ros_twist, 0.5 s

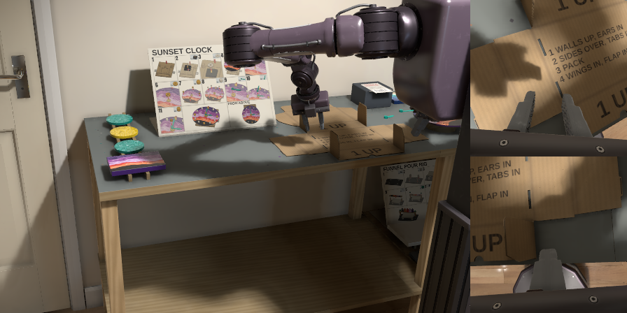R 377 -155 65, 34 17 -93, 2 -99 -17, 0. L 475 152 79, 27 -35 -90, -45 -87 20, 34. Base. Camera -997 885 695, 87 -28 -41, -30 -95 2

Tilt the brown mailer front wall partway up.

right_twist: {linear: {x: -0.045, y: 0.003, z: -0.001}, angular: {x: -0.17, y: 0.01, z: -0.02}}
right_gripper: {position: 0.001}
left_twist: {linear: {x: 0.039, y: -0.084, z: -0.017}, angular: {x: 0.09, y: -0.11, z: -0.71}}
left_gripper: {position: 0.050}
cmd_vel: {linear: {x: 0.000, y: 0.000}, angular: {z: 0.000}}
